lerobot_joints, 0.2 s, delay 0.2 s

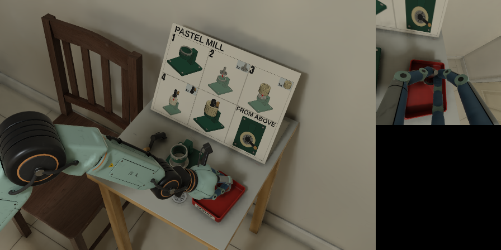R joints 15 30 103 -10 -13 101, 634 -172 74, 72 -18 -67, -24 -97 1, 7, tips 0 -22 146, 6 2 147, -6 2 147. Torso joints 155. Base. Camera 136 -567 1128, 42 46 -79, 74 -67 0
{"j1.pos": 14.8, "j2.pos": 29.9, "j3.pos": 103.5, "j4.pos": -9.8, "j5.pos": -12.7, "j6.pos": 100.9, "grip.pos": 5, "thumb_x.pos": 0.0, "thumb_y.pos": -21.5, "thumb_z.pos": 146.2, "index_x.pos": 5.9, "index_y.pos": 2.2, "index_z.pos": 147.2, "middle_x.pos": -5.8, "middle_y.pos": 1.9, "middle_z.pos": 147.2, "t1.pos": 155.4, "forward.pos": 0.0, "left.pos": 0.0, "turn_left.pos": 0.0}

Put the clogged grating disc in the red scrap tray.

{"j1.pos": 14.8, "j2.pos": 30.2, "j3.pos": 103.4, "j4.pos": -9.4, "j5.pos": -12.8, "j6.pos": 100.7, "grip.pos": 0, "thumb_x.pos": 0.0, "thumb_y.pos": -16.7, "thumb_z.pos": 144.3, "index_x.pos": -3.4, "index_y.pos": -1.6, "index_z.pos": 141.9, "middle_x.pos": 3.6, "middle_y.pos": -1.9, "middle_z.pos": 141.7, "t1.pos": 155.4, "forward.pos": 0.0, "left.pos": 0.0, "turn_left.pos": 0.0}
